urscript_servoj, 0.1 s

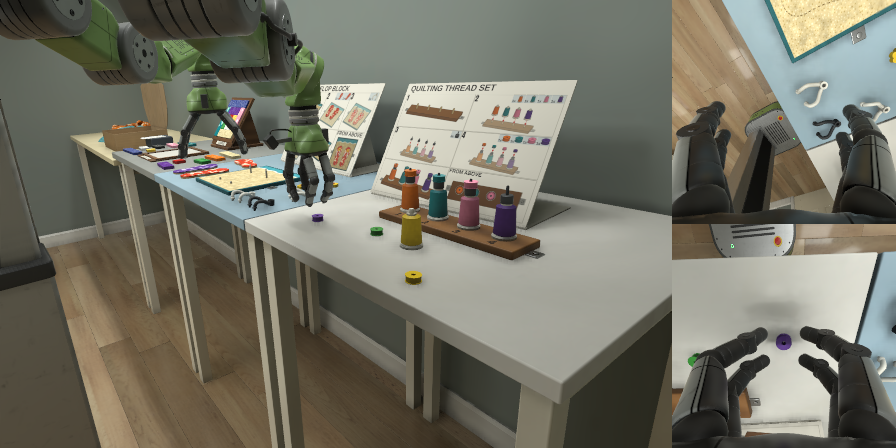R joints -44 3 60 28 36 -111 -7, 427 139 58, 0 0 -100, 5 100 0, 35, tips 19 -25 146, 18 26 146, -18 25 147, -18 -26 147. L joints 41 -34 89 49 132 132 -120, 361 442 135, 0 0 -100, 86 -52 0, 126, tips 18 74 147, 18 -74 147, -18 -74 147, -18 74 147. Torso joints 826. Base. Camera -92 -604 297, 59 74 -32, 77 -63 -5
servoj([-0.7717, 0.0568, 1.0495, 0.4814, 0.6238, -1.9312, -0.1205]) # right
rq_move(184) # right
set_thumb([0.019, -0.025, 0.146]) # right
set_index([0.018, 0.026, 0.146]) # right
set_middle([-0.018, 0.025, 0.147]) # right
set_ring([-0.018, -0.026, 0.147]) # right
servoj([0.7164, -0.5892, 1.5579, 0.8527, 2.3020, 2.2958, -2.0981]) # left
rq_move(0) # left
set_thumb([0.018, 0.074, 0.147]) # left
set_index([0.018, -0.074, 0.147]) # left
set_middle([-0.018, -0.074, 0.147]) # left
set_ring([-0.018, 0.074, 0.147]) # left
set_torso([0.826])
set_base([0.000, 0.000, 0.0000])

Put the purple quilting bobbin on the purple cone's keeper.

servoj([-0.7722, 0.0728, 0.9898, 0.4804, 0.5934, -1.8705, -0.1591]) # right
set_ring([-0.018, -0.025, 0.146]) # right
set_base([0.000, 0.000, 0.0001])
